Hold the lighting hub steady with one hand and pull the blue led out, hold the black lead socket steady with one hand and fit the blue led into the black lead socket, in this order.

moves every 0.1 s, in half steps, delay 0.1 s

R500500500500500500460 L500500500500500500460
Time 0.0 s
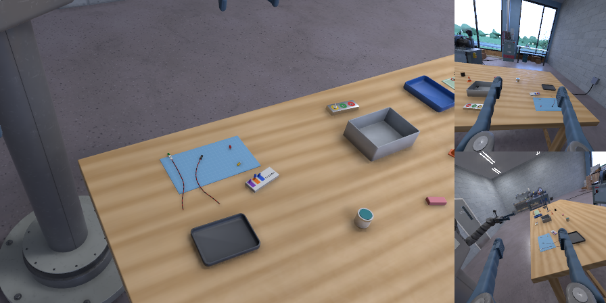C544 R418597373587507549547521414124e330652390 L523604486533507406406501467124e430621584

R510510502498500502460 L504508489504502499460
R528524505495498503460 L510520471509506498460
R551544510493496505500 L518536446517510495500
R571562513491494506460 L525550423523514494500
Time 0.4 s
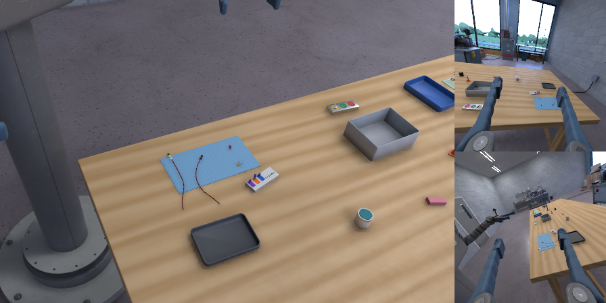C544 R421599374586509550547520414113e330652390 L524606483531509405405502469117e432620584

R584574516486494508460 L530560408530518491460
R594582522484494509462e527504495 L532568398534520492469
R596582528484494509500 L532570396536522491500
R597580535484494509500 L529568400536520491500e630446458
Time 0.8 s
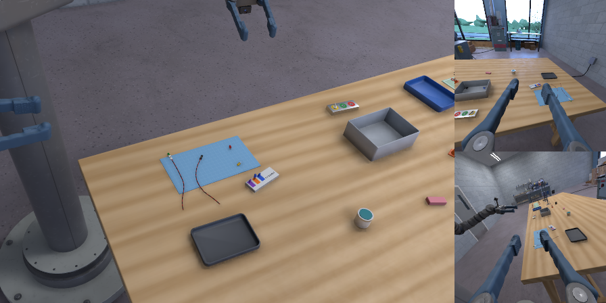C544 R435612377584516552550516415044e333653389 L529616467521524405402511481053e450613583

R594578540484494511500 L526564403538520491500e616470436
R595578545482494511500 L523562402538520491500e605492418
R594578550482494511500 L519560400539522489500e600504403
R595576557482494511500 L513558397539522489500e594508392
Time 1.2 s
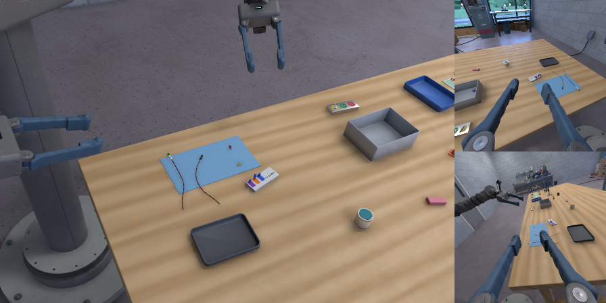C544 R452625384580525554553511416044e340654388 L534627449511544411402519497053e471607573

R592576562482494511500 L509554398539524489500
R589576566479494512500e560504505 L506552401541522489500
R582570562480494510500e558502505 L503546409541522489500
R571562556482494511500e554502506 L502542417541522489500
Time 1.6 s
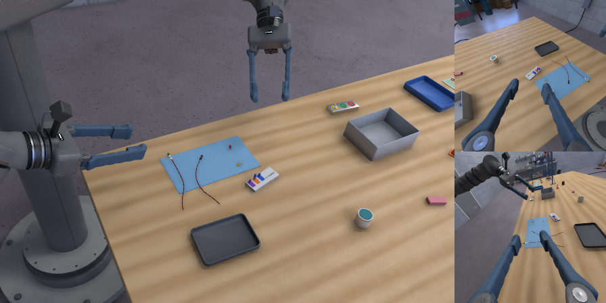C544 R468639395576536554557505418044e349655388 L536637432502563422404523516053e486609554

R554550547486494508500 L500536425541524489500
R540536534489496506500 L499534431541524489500
R526524523491498504500 L495530438539524489500
L496526444539524489500
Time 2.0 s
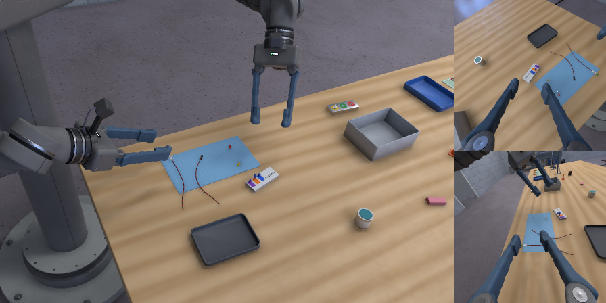C544 R477647403572544554559501419044e357655389 L536644419496579439409523535053e497605533

L497520453539524489500
L498516457539522489500
R500500500 L499512463539522489500
L502508470539524489500
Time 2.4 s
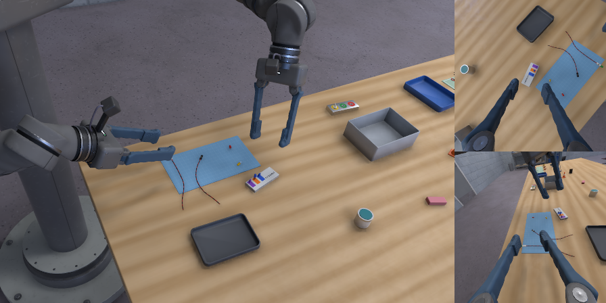C544 R478648404572546553559500419044e359655389 L535648410494591459417518552053e503597515

L505502474541524489500
L506498479541524489500
L508500481539522489500
L507504485537522489500
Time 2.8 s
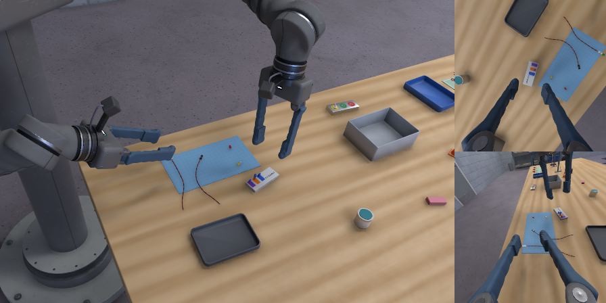C544 R478648404572546553559500419044e359655389 L536648406496598483426508567053e505587496

L506520489530518489500
L505540493520512494500
L503552496
L502554500
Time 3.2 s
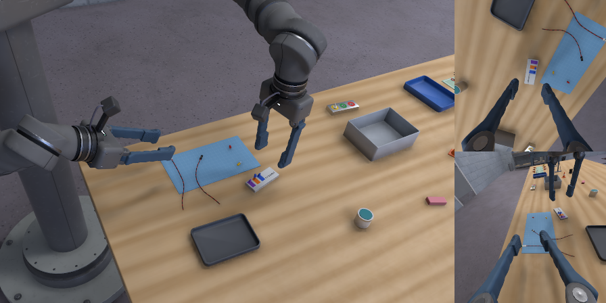C544 R478648404572546553559500419044e359655389 L537652404499600499434500575053e502581481

L500538498500500498500
L500522500
hold
hold
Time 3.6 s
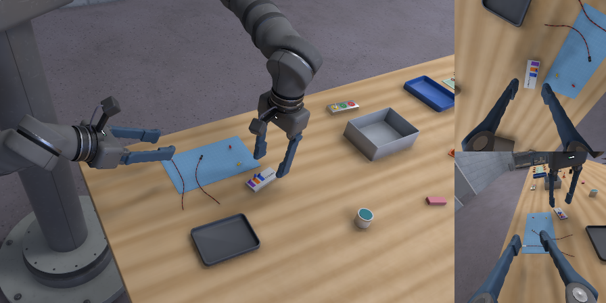C544 R478648404572546553559500419044e359655389 L537659404500600500434500575053e500584478

L500500500
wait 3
L500510500500500500490
L500524500
L500538500
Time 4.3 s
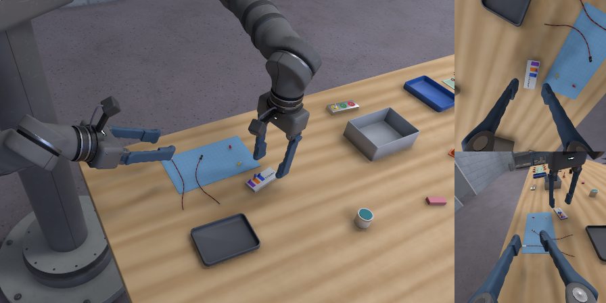C544 R478648404572546553559500419044e359655389 L537660404500600500434500575053e500585479

L500546500
L500544500
L500538500
L500524500
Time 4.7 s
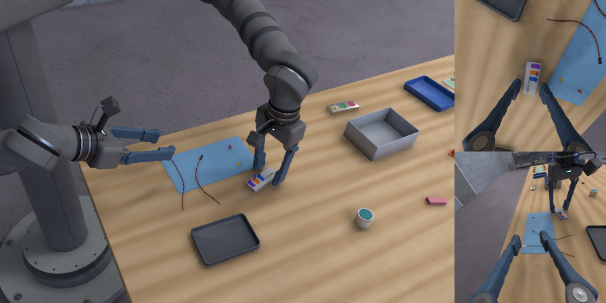C544 R478648404572546553559500419044e359655389 L537667404500600500434500575043e499588477

L500516500
hold
L500508500500500500490
L500508500500500500490
L500508500500500500490
hold
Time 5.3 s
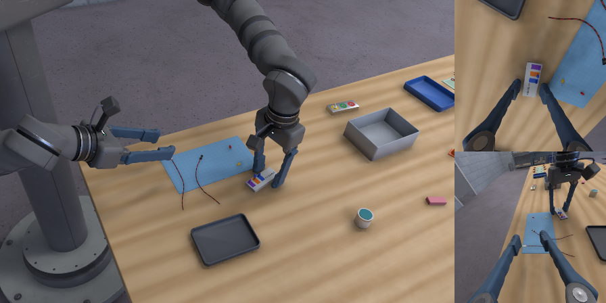C544 R478648404572546553559500419044e359655389 L537669404500600500434500575043e498590477

hold
L500508500500500500485
hold
hold
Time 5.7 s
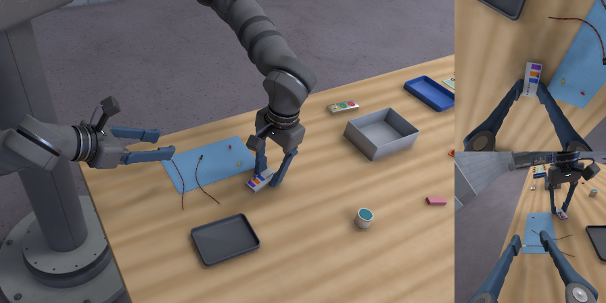C544 R478648404572546553559500419044e359655389 L537669404500600500434500575031e498590477

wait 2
L500498502e500506502
L500486502
L498476502500494500500
L495468503500486500500
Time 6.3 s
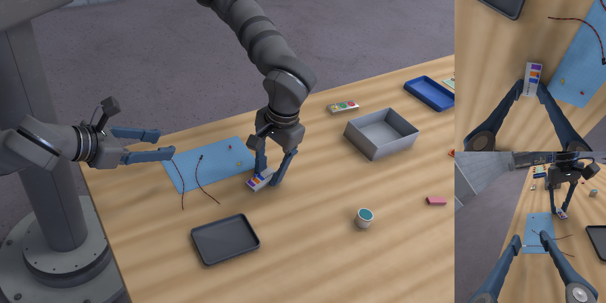C544 R478648404572546553559500419044e359655389 L537668404500600500434500575030e498590477

L489476506500474500500
L484486509500462502500
L482494511500454502500
L481498513500452502500
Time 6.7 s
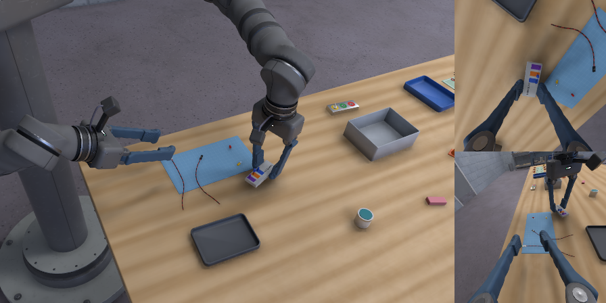C544 R478648404572546553559500419044e359655389 L536664405500600500425500566030e500589480

L481500513500452500500
L481498513500452500500
L482498511500452500500
L480498510502452500500
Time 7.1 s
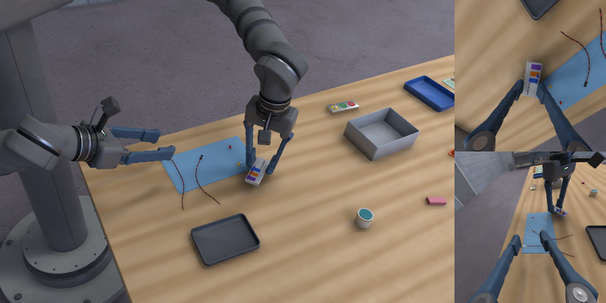C544 R478648404572546553559500419044e359655389 L532664407500600500407500538030e501590484

L481500513502452500500e499518516
L482498511502452500500e501518518
L482498511500454500500e505508519
L482498511500454500500e506498520
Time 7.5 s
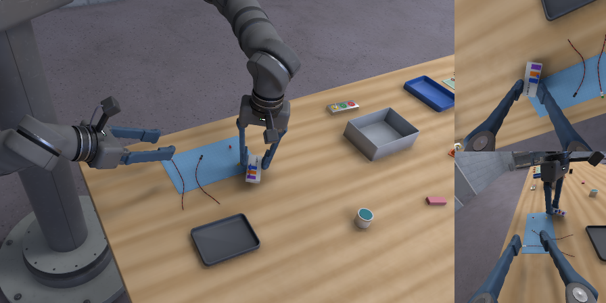C544 R478648404572546553559500419044e359655389 L529663409500600500400500509030e501593488

L481500513500452502500
L481498513500452502500
L479500512500452502500
L482498511500452500500e505500517
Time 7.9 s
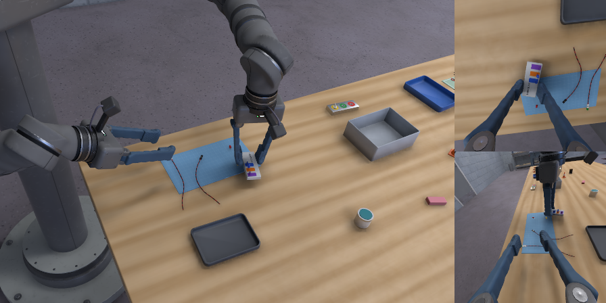C544 R478648404572546553559500419044e359655389 L525663411500600500402499481030e502593491

L482498511500452500500e505498517
L482498511502452500500
L481498513502452500500
L481498513502452500500e503498517
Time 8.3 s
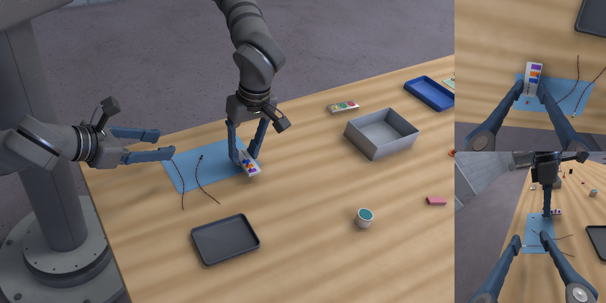C544 R478648404572546553559500419044e359655389 L522663413500600500412500453030e503594494

L480498510500452500500e505498517
L480500510500452500500
L480500510500452500500
L481500513500452500500e501506516
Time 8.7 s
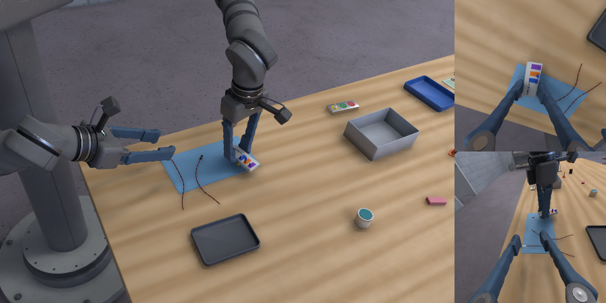C544 R478648404572546553559500419044e359655389 L519663415500600500429500430030e503594497

L481500513500452500500e503500517
L481502513500454500500
L482502511500454502500
L481502513502452502500e500504512
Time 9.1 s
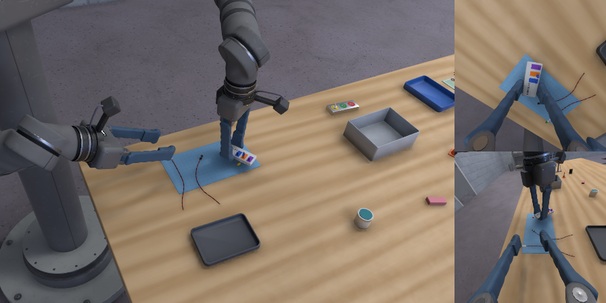C544 R478648404572546553559500419044e359655389 L515663417500600500451500413030e503595500

L482500511500452500500e502498513
L482500511500452500500e502498513
L482500511500452500500
L481500513502452500500e500504512
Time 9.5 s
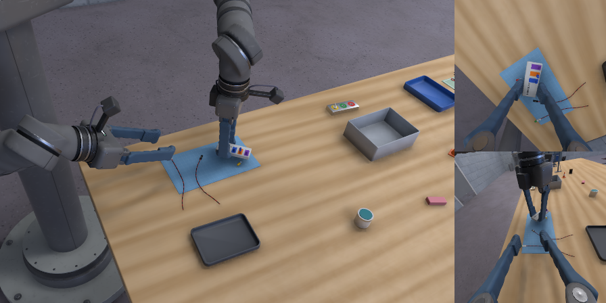C544 R478648404572546553559500419044e359655389 L512663419500600500479500402030e503595502

L481500513502452500500e502500513
L479500512500452500500e502502513
L482500511500452500500
L480502510500452500500e500504512
